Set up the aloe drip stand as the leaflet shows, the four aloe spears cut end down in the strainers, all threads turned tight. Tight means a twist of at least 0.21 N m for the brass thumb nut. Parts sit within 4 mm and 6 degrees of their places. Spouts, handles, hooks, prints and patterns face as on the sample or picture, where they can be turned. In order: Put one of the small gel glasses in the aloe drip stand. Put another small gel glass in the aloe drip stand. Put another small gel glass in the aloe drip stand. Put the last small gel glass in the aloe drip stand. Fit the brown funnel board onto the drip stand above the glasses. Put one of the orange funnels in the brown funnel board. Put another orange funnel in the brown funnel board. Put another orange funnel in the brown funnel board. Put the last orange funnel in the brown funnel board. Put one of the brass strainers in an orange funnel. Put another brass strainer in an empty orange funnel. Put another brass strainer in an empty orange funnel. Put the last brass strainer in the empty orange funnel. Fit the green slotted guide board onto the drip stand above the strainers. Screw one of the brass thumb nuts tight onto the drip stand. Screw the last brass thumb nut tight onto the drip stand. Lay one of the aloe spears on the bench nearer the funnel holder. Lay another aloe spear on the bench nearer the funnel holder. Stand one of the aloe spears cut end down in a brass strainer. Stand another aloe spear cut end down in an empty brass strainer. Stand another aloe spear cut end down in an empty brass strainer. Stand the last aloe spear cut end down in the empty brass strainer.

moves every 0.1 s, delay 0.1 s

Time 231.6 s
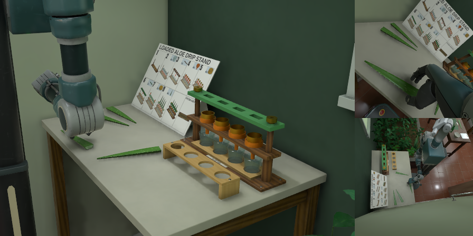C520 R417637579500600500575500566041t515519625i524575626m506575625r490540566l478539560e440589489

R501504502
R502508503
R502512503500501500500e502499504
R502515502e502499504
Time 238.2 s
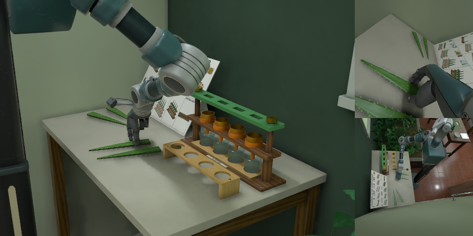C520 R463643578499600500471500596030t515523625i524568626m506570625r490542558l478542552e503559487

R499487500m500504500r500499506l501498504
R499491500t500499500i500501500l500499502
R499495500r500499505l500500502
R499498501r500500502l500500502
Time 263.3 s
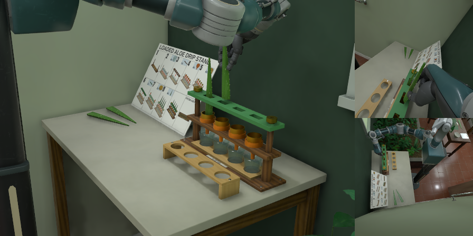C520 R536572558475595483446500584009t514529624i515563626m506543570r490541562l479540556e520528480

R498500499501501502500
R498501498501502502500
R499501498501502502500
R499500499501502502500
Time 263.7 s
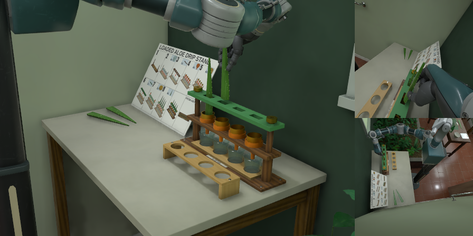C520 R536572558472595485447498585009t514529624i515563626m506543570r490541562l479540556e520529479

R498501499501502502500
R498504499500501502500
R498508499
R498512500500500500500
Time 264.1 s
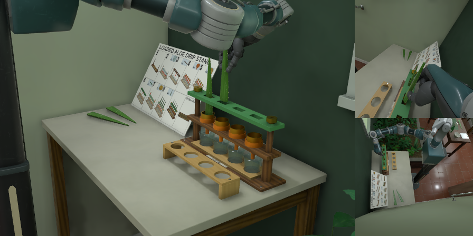C520 R536574557468594486449495586009t514529624i515563626m506543570r490541562l479540556e519530478

R498516501e499504503
R497522501e498506504
R497526500e497510505
R497523500e497510505
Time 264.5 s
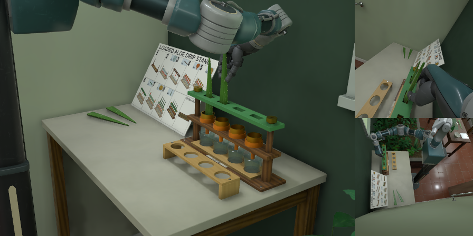C520 R536582557468594486449495586009t514529624i515563626m506543570r490541562l479540556e519532479

R497515501
R498507501
hold
hold
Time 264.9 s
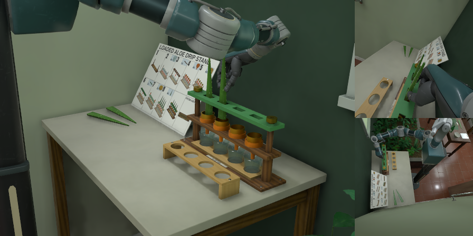C520 R536588557468594486449495586009t514529624i515563626m506543570r490541562l479540556e518536480

R498499500
hold
hold
R499499501499499500500
hold
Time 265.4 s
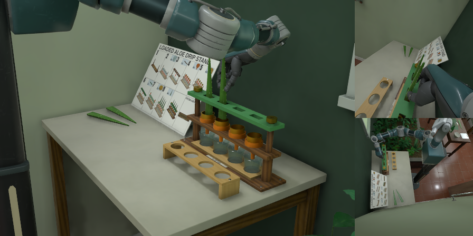C520 R536588557469594486449495586009t514529624i515563626m506543570r490541562l479540556e518536480

R499499501499499500500
hold
R498499500
hold
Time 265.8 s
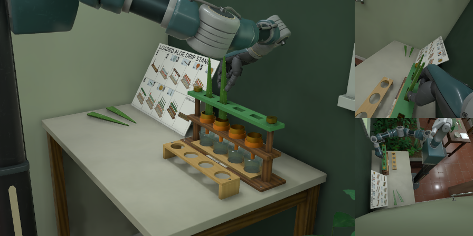C520 R536588557469594485448496585009t514529624i515563626m506543570r490541562l479540556e518535481

hold
R498501500
R498502500501499500500
R498505501
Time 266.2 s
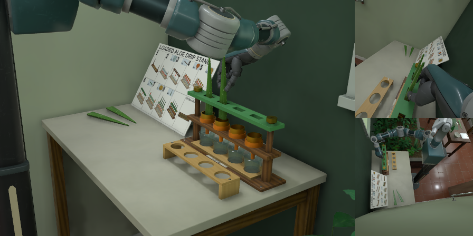C520 R536589557469594485448496585009t514529624i515563626m506543570r490541562l479540556e518535481

R498508501
R498510500
R498511500
R499510500
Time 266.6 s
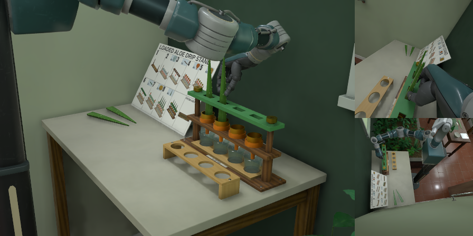C520 R536593557469594485447496585009t514529624i515563626m506543570r490541562l479540556e517537482

R499508500
R499504500
hold
hold
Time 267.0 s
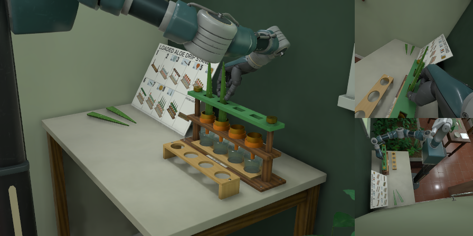C520 R536596557468594485447496585009t514529624i515563626m506543570r490541562l479540556e516538483

Rt500502500i500498500
Rt501500500i500499500
Rt500499500i500501500
Rt500498500i500502500
Rt500498500i500503500
Rt500497500i500503500
Rt500493500i500508500m500500502r500500502l500499501
Rt501495500i500506499l500500502
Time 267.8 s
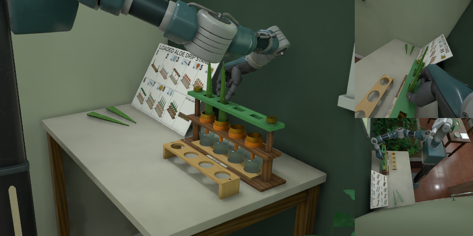C520 R536596557469594485447496585015t515526625i515567626m506543570r490541562l479540556e516538483

Rm500500502r500500502l500500502
Rt500499500m500500502r500500502l500500502
Rm500500502
Rr500500502
R498498501
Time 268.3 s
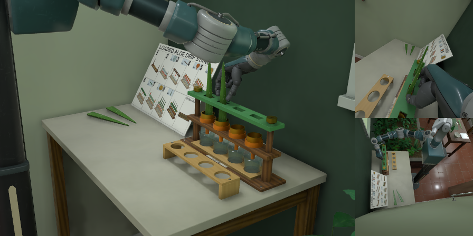C520 R536596557469594485447496585022t515521625i515573625m506543573r490541565l478540559e516538483

R498494501l501499501
R498488500
R498482500
R498481500
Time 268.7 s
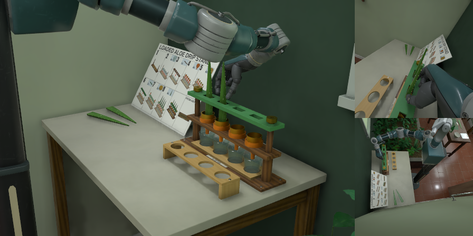C520 R536593557469594485447496585022t515521625i515573625m506543574r490540566l479539560e517538482

R498486500
R498492501
R499496501
hold
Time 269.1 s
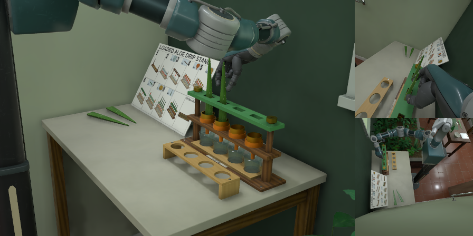C520 R536587557469594485447496585022t515521625i515573625m506543574r490540566l479539560e518536481

hold
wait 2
R498499499 B501501500
R498499497 B502502500
R498500496 B502504500
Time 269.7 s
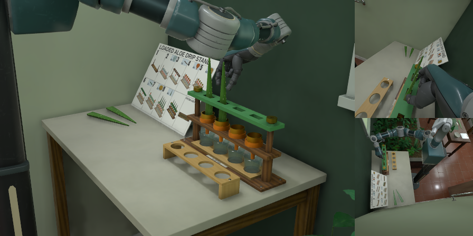C520 R536587557469594485447496585022t515521625i515573625m506543574r490540566l479539560e518535481

R498500495 B503505500
R497499494e500497493 B503506500
R497499493 B504507500
R498500491 B505508500
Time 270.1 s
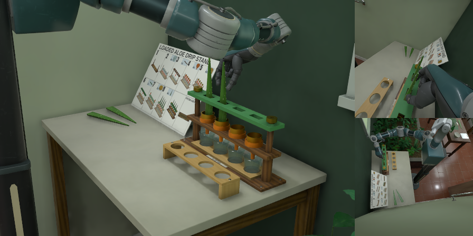C520 R536587557469594485447496585022t515521625i515573625m506543574r490540566l479539560e518535481

R498500490 B506509500
R498499489 B506510500
R497499488 B506510500
R497499487 B507511500
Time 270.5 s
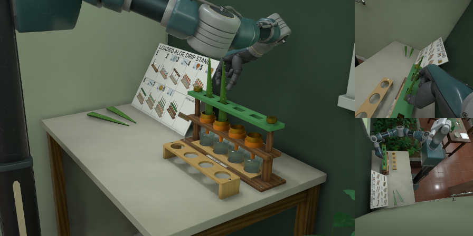C520 R536587557469594485447496585022t515521625i515573625m506543574r490540566l479539560e518535481

R497500486 B507512500
R497500486 B508513500
R497499485 B508513500
R497499485 B509514500
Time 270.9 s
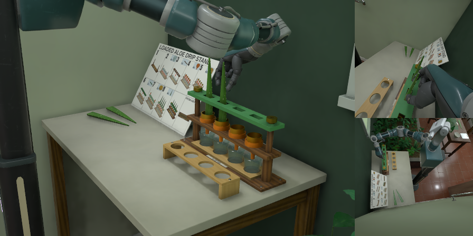C520 R536587557469594485447496585022t515521625i515573625m506543574r490540566l479539560e517535481

R497500484 B508514500
R497499484 B509514500
R497499483 B509514500
R497499484 B509514500
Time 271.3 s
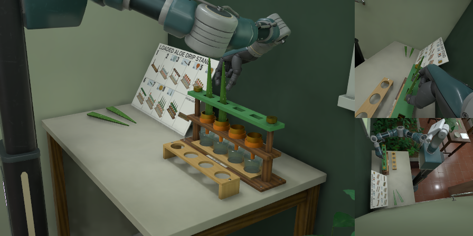C520 R536587557469594486447496585022t515521625i515573625m506543574r490540566l479539560e516535481

R498500484e498495487 B508514500
R497500484 B508514500
R497499484 B508514500
R497499485 B508514500
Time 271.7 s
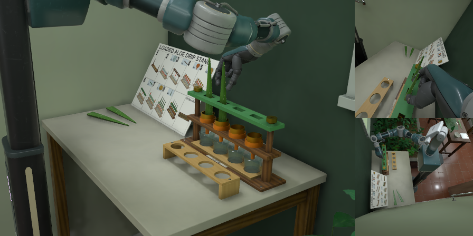C520 R536587557469594485447496585022t515521625i515573625m506543574r490540566l479539560e516533482

R497499486 B508513500
R497500487 B508512500
R498500487 B508512500
R498499487 B507511500
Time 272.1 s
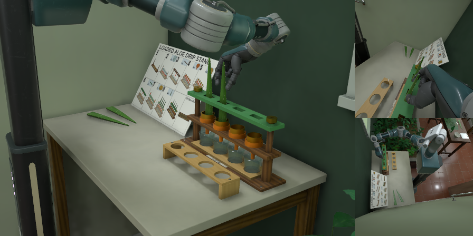C520 R535587557469594485447496585022t515521625i515573625m506543574r490540566l479539560e514532484

R497499489 B506510500
R497499490 B505509500
R497499490 B505509500
R498499491 B505508500
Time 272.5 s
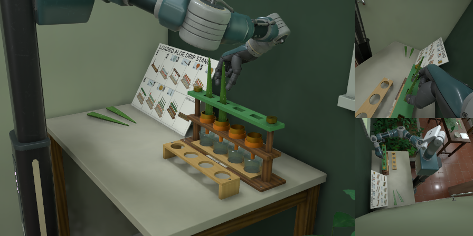C520 R535587557469594485447496585022t515521625i515573625m506543574r490540566l479539560e513532485

R498500494 B504506500
R498500495 B503505500
R498499495 B502504500
R498499496 B502503500
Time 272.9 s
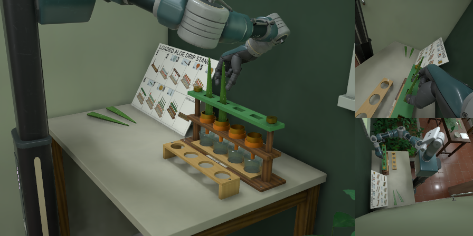C520 R535587558469594485447496585022t515521625i515573625m506543574r490540566l479539560e512531486

hold
hold
hold
hold
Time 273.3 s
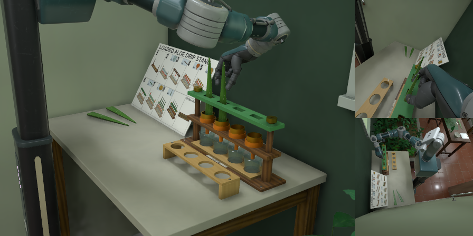C520 R535587557469594485447496585022t515521625i515573625m506543574r490540566l479539560e512531486

hold
R498499501e500502500
Re501504499
R499498500e501507499
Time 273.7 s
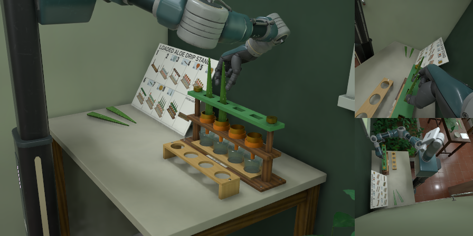C520 R535587557469594485447496585022t515521625i515573625m506543574r490540566l479539560e512531486

Re501509499
Re501510499
Re501511498
Re501512498
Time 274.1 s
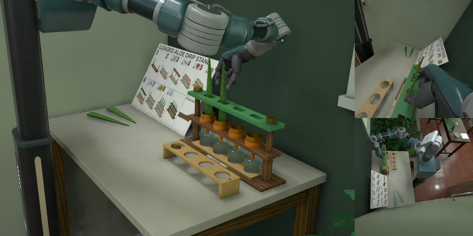C520 R536587557469594485447496585022t515521625i515573625m506543574r490540566l479539560e512535485

Re501513499
Re501513499
Re502513499
R498499501e502514499
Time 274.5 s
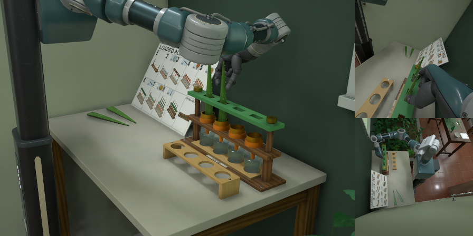C520 R535587557469594485447496585022t515521625i515573625m506543574r490540566l479539560e513540484

Re502515500
Re502515500
Re501513500
Re501511500
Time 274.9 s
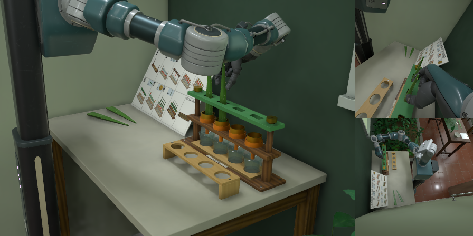C520 R535587557469594485447496585022t515521625i515573625m506543574r490540566l479539560e513546484

R499500501e501509501
Re501508501
hold
R498500500e500503500
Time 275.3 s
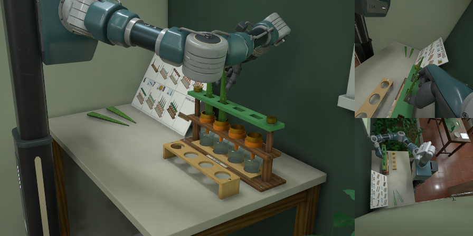C520 R536587557469594485447496585022t515521625i515573625m506543574r490540566l479539560e514550484

R498500500
hold
hold
R498494501
R498487501
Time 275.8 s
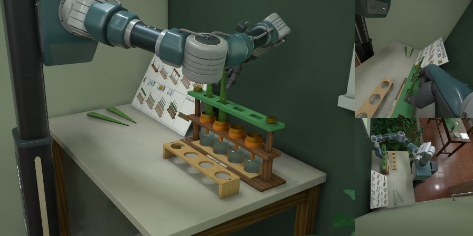C520 R535587557469594485447496585022t515521625i515573625m506543574r490540566l479539560e514551484

R498476501
R497467501501499500500
R495457503502498500500
R492450506502497500500
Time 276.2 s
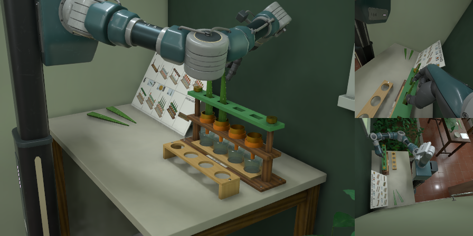C520 R535577557469594486447495585022t515521625i515573625m506543574r490540566l479539560e515548484

R487447509504495500500e507483508
R481450513507493500500
R474462517509489500500
R469475521511487500500
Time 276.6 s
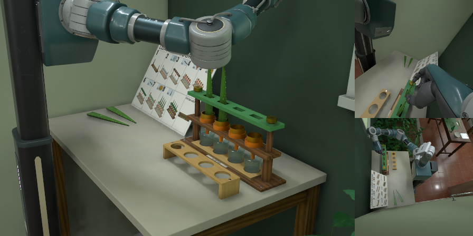C520 R532558560470595489442491581022t515521625i515573625m506543574r490540566l479539560e517542488

R467490523512486500500
R468501523513486500500
R468511523513486500500
R467517522513486500500e501514508
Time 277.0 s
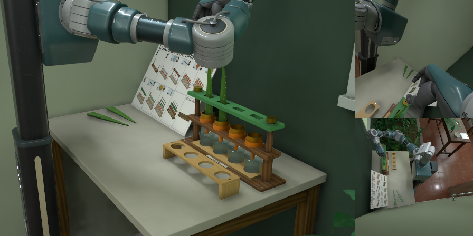C520 R517549571472596501426478563022t515521625i515573625m506543574r490540566l479539560e519544493

R467523522513486500500
R468527522513486500500
R468530523512486500500
R468531523512486499500
